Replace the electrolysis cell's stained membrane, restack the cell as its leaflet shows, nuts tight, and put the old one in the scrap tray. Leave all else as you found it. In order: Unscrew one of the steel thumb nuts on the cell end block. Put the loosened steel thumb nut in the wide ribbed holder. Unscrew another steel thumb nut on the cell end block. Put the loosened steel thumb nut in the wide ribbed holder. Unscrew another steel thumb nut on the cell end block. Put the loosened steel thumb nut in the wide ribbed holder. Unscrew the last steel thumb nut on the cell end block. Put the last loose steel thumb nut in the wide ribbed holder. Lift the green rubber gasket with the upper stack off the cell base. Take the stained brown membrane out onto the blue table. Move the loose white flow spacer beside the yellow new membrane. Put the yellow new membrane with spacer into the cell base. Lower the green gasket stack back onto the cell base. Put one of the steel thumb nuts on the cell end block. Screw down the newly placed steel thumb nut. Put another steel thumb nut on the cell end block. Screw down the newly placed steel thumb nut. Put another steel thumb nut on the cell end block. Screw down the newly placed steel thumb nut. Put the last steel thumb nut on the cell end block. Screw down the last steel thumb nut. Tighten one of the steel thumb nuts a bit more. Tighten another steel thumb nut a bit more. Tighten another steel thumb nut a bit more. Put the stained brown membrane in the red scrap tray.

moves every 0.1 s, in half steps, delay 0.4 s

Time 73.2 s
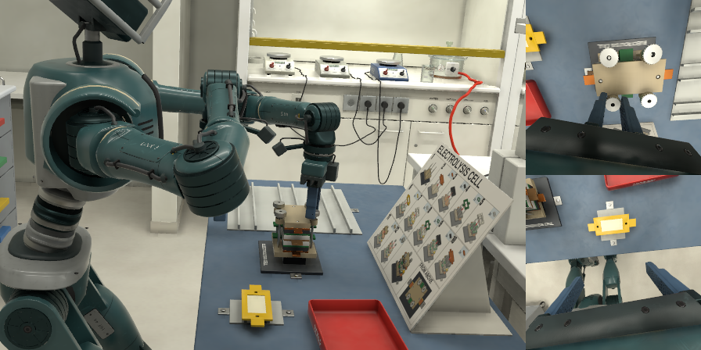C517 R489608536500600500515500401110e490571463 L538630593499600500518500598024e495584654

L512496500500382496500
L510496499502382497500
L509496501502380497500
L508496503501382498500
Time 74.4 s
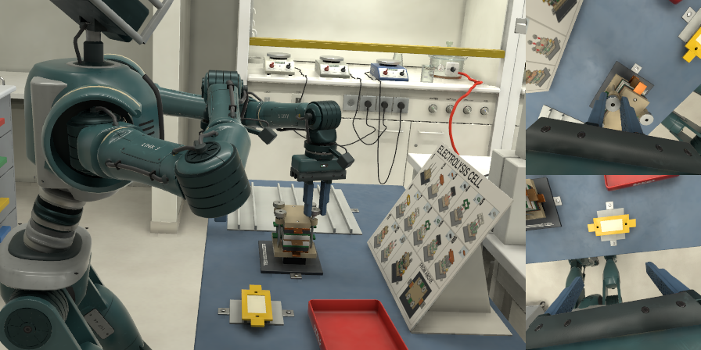C517 R489608536500600500515500401110e491571463 L539629593501600499406501466024e495588653

L477482585500546500500e475480581
L473496603499556502500
L472500608499558502500
L471504607499558502500
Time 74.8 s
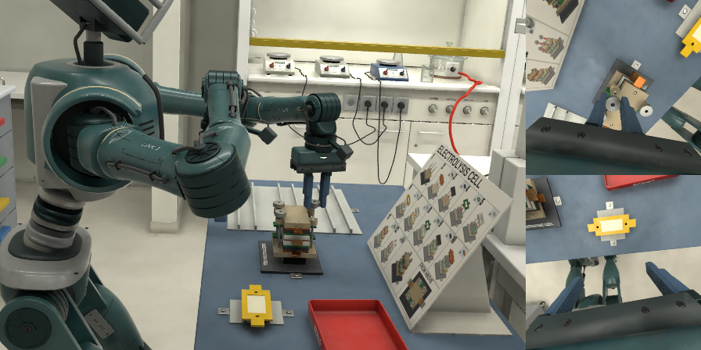C517 R489608536500600500515500401110e490571463 L538624595501600500404501471024e495586654

L472508608500558500500
L475514607500560500500
L477522604502560501500
L478530602502560501500
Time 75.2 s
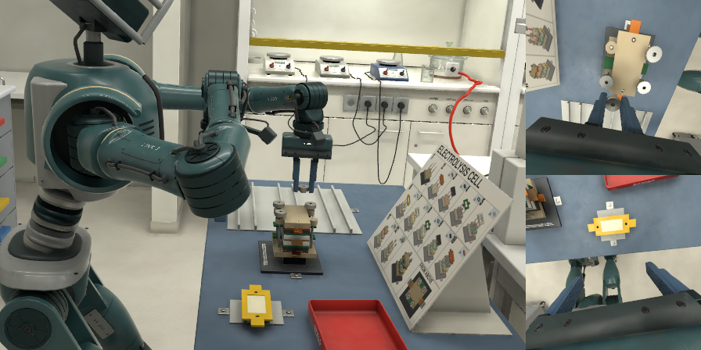C517 R489608536500600500515500401110e490572463 L533623616501600499401501511024e488584672

L480536603500560500500
L480538603500558500500
L483538603500558500500
L481540601500560500500
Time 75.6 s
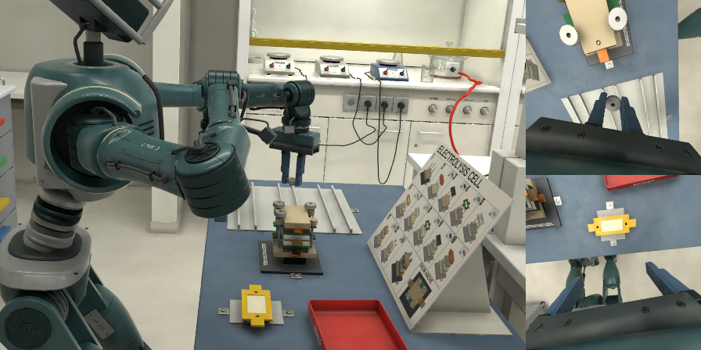C517 R489608536500600500515500401110e490572463 L528626638501600500414501551024e475585688

L481540601500560500500
L481540601501558498500
L482540600499558497500
L484546594500554500500
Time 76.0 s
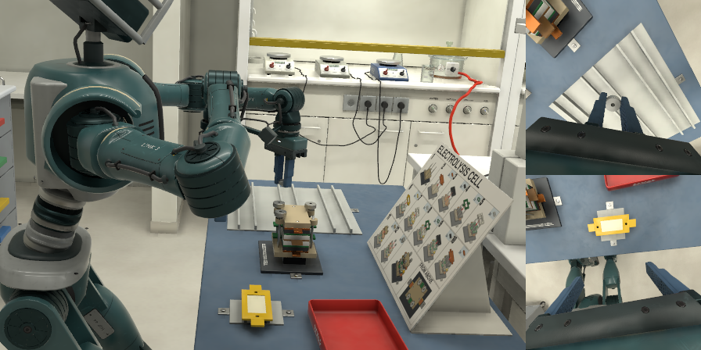C517 R489608536500600500515500401110e490572463 L524634660500600500443500582024e462587699

L486554579500546500500
L492558547501528498500
L495558518501512498500
L501546503
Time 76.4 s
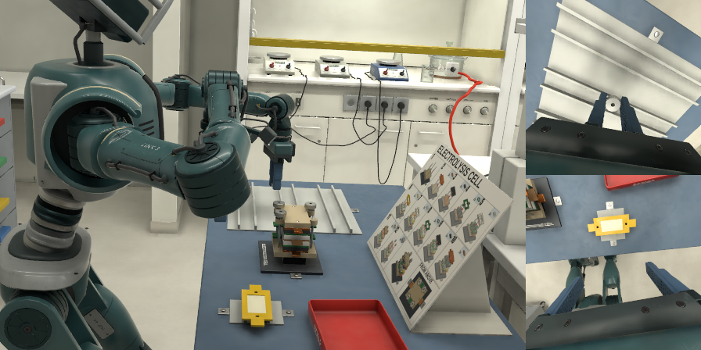C517 R489608536500600500515500401110e490572463 L520643681501600499481501598024e450587705

L500532500
L500514500
hold
hold
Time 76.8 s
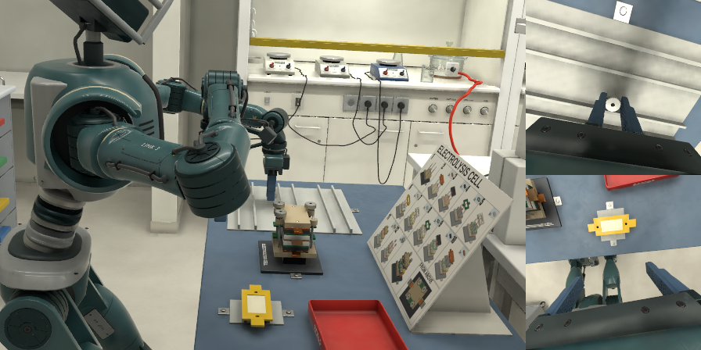C517 R489608536500600500515500401110e490572463 L519655689501600500498500600024e445590706

L500504500499500502518
hold
L500504500500500500500
L501500498
L500496500
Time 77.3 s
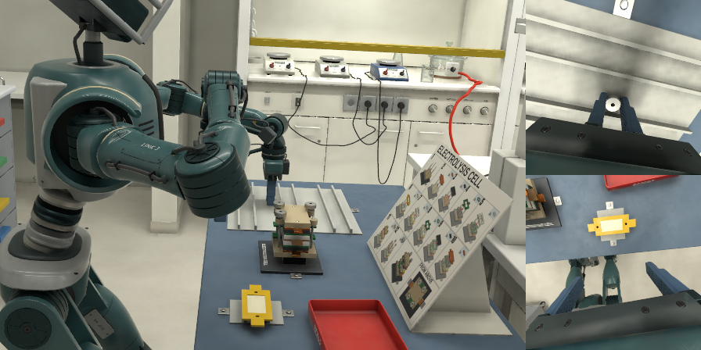C517 R489608536500600500515500401110e490572463 L519657689501600500498500600024e446591706

L501474498
L500448493500508500500
L502430471500534500500
L501428446500564500500
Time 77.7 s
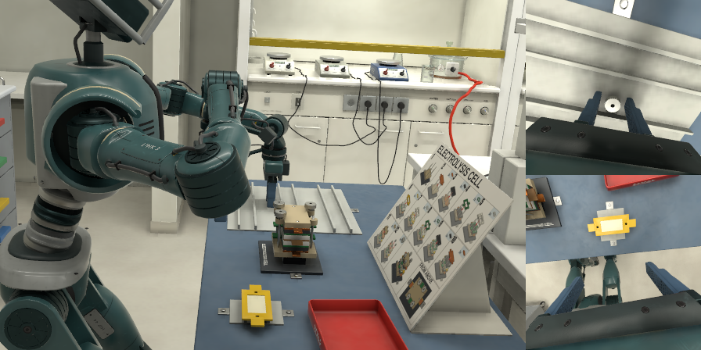C517 R489608536500600500515500401110e491572463 L519658689501600500498500600042e446591706

L503440424499590502500
L503456412499606502500
L503464405499614502500
L503464405500616500500
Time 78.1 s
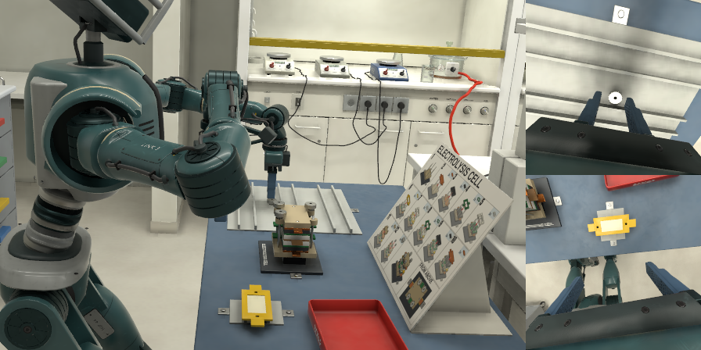C517 R489608536500600500515500401110e491572463 L519649687501600500508500600042e446589706

L503464405498614499500e547488478
L502464407497614501500e549488474
L502464407499614502500e556488467
L503464405500614500500e556490464
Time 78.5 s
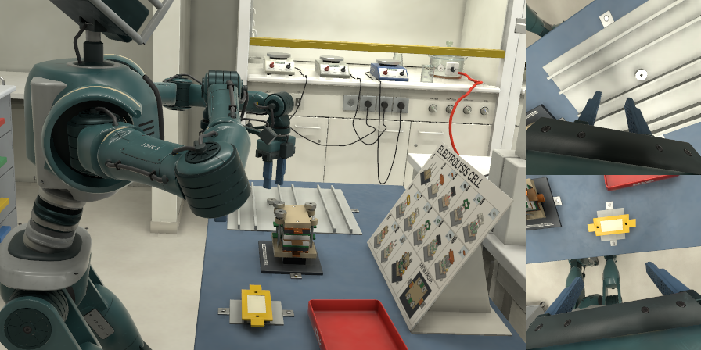C517 R489608536500600500515500401110e491572463 L519638670500600500572500570042e452587704

L503466405498614499500e556490460
L503468405498614499500e557490455
L503476405500614500500e558490449
L504482401500616500500e561488441
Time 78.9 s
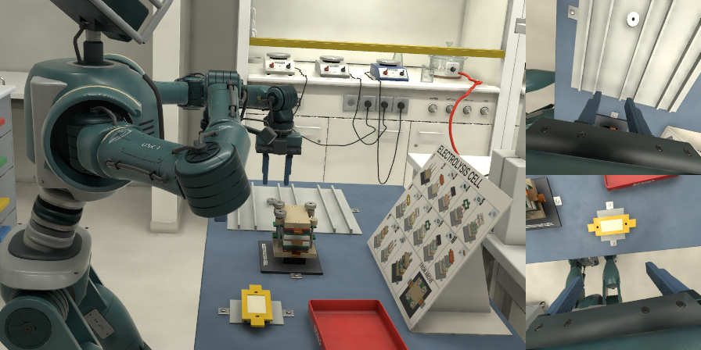C517 R489608536500600500515500401110e491571463 L520631650500600500600500494042e463585699

L505490399499616502500
L504496403499610502500
L502512421498590499500
L502530444498564499500
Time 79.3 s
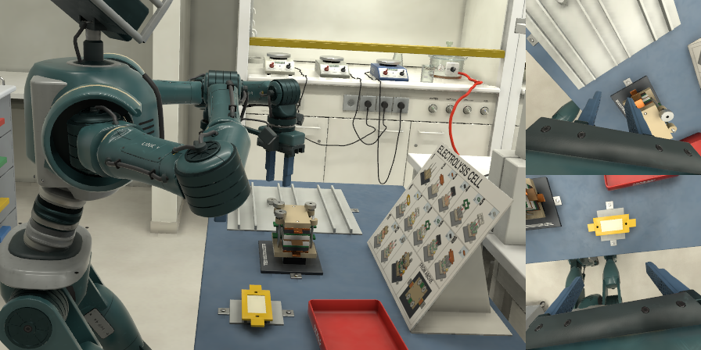C517 R489608536500600500515500401110e490571463 L520624630501600501564500423042e475583689

L501542472500532500500
L501540491500510500500
L500526500
hold
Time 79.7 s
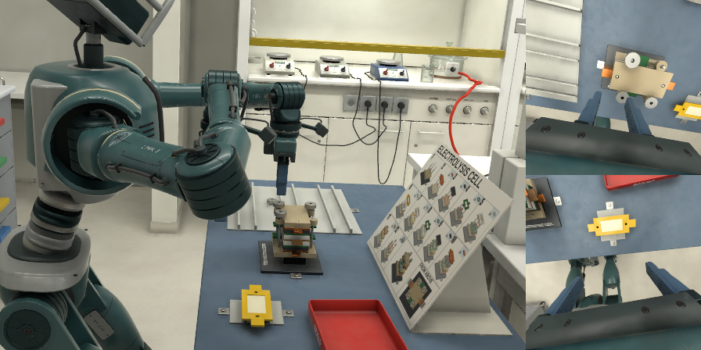C517 R489608536500600500515500401110e491572463 L521624611501600500492501400042e486582676

hold
hold
L500500500500500500460
L500500500500500500460
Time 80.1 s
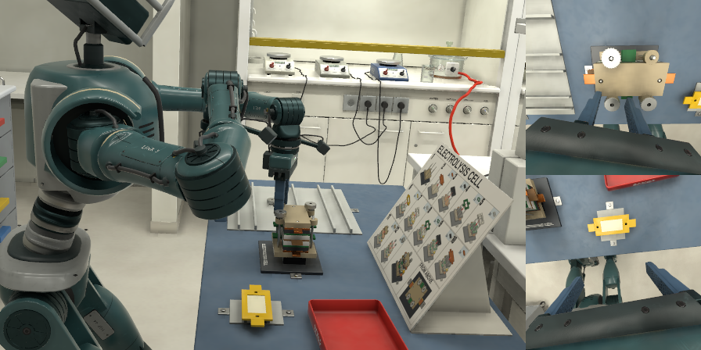C517 R489608536500600500515500401110e491572463 L521631607501600500478500403042e487585674

L500500500500500500461
hold
hold
hold
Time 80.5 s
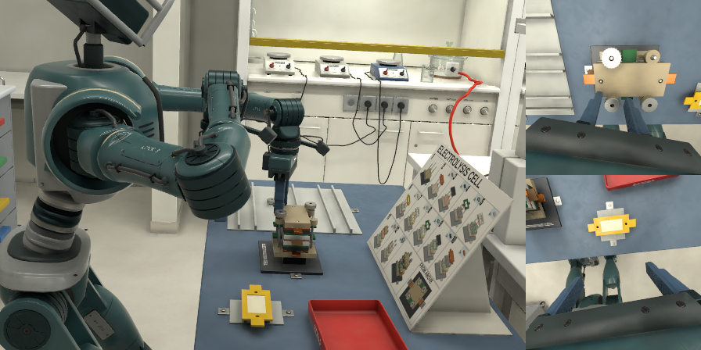C517 R489608536500600500515500401110e491572463 L521631607501600500478500402034e487585674

L500500500500476500500
L500500500500430500500
L498500499500392500500
L499500497500378500500
L500500496500378500500
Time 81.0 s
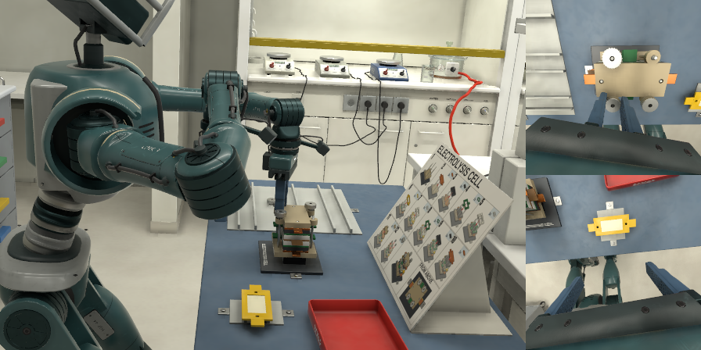C517 R489608536500600500515500401110e491572463 L521631607501600500478501402024e487585674

L499500494500378500500
L500500493500378500500
L501500491500380500500
L504500490500380500500
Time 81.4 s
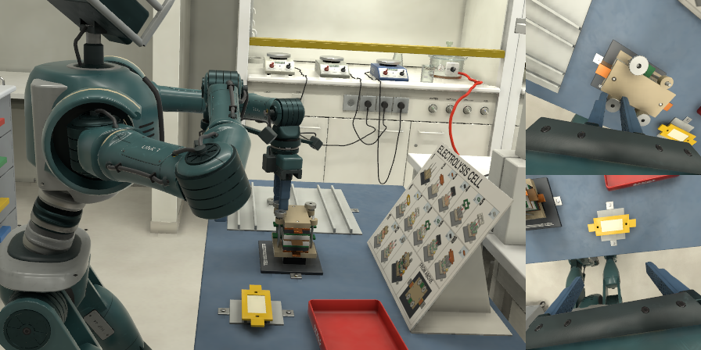C517 R489608536500600500515500401110e491572463 L521631608501600500540500408024e486586674

L505500489499380497500
L507500488499378497500
L509500489499378497500
L511500490498378496500e502486501
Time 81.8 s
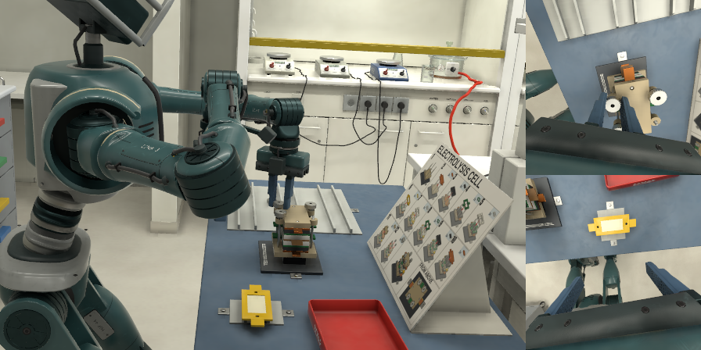C517 R489608536500600500515500401110e491572463 L520631609500600501595500470024e486588674

L514500490499378494500
L514500490499380494500
L514500492499378494500
L516500493499378494500
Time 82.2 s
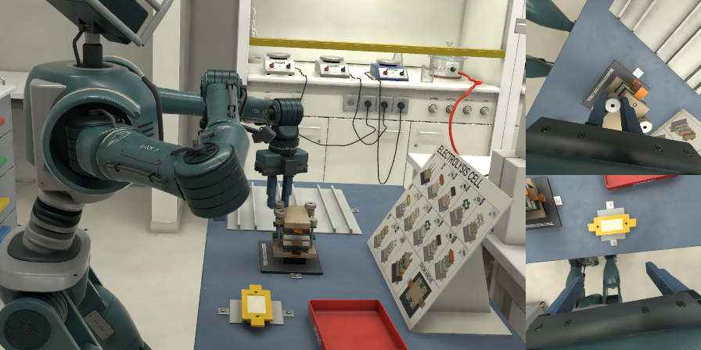C517 R489608536500600500515500401110e491572463 L519631609499600502585500552024e486589673

L517500496502378494500
L515500498503378495500
L517500499503378495500e501500498
L516500501502378497500e502486501
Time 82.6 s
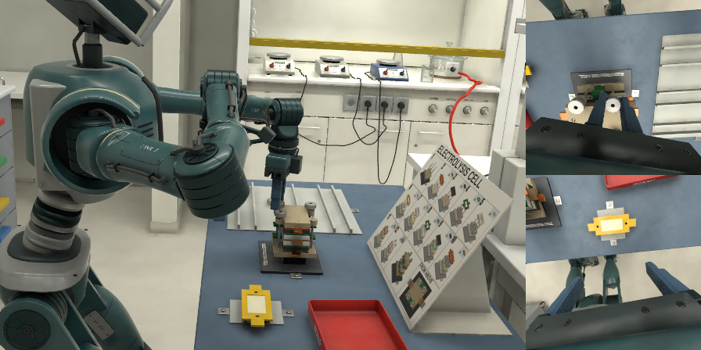C517 R489608536500600500515500401110e491572463 L519631608498600500517500599024e486588674

L515498502502378497500e502486501
L512500503502378497500e501496498
L511500505504378498500e501502498
L511500505504404498500
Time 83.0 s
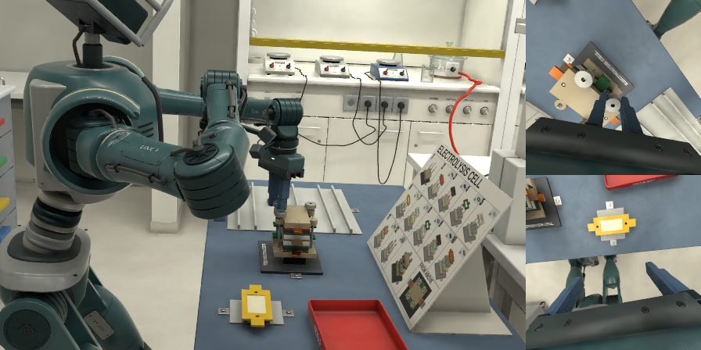C517 R489608536500600500515500401110e491572463 L519631607499600499437500577024e486590674

L508500505503448499500
hold
L507500504501496498500
hold
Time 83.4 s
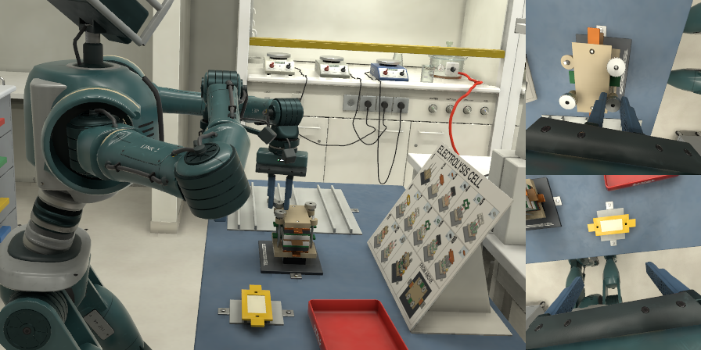C517 R489608536500600500515500401110e491572463 L520631607500600499400500503024e486589674

hold
L507500504501500498515
L507500504501500498509
hold
hold
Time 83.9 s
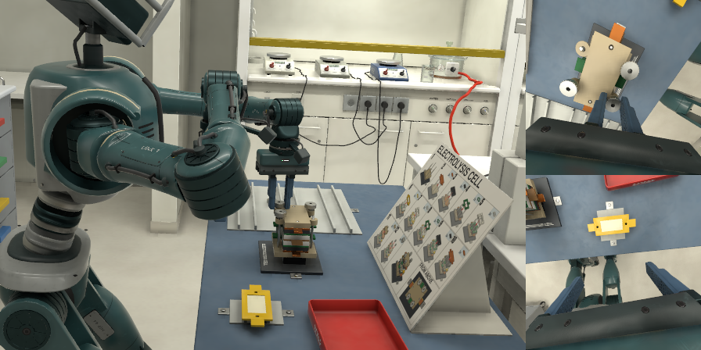C517 R489608536500600500515500401110e491572463 L520631607500600499402500480024e486589674

L500500500500526500500
L500500500500572500500
L500500500500606500500
L501500503500618500500
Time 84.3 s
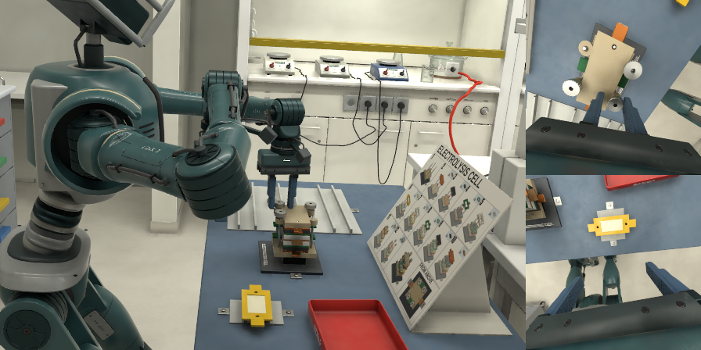C517 R490608536500600500515500401110e491572463 L521631607501600499402501480033e486589674

L502498501500620500500
L502498501498622499500
L500500500498622499500
L502500501500622500500
